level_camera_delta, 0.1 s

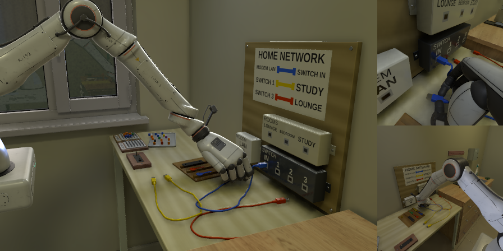R 169 451 994, 34 89 30, 65 1 -76, 0, tips 24 50 154, 26 81 157, 9 63 90, -14 59 80, -31 59 73. Base. Camera 462, 0 26 97, 100 0 0

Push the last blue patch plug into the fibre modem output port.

R494483526500504499499t502517492i503483491m500501499r499501500l501500500 B500500500
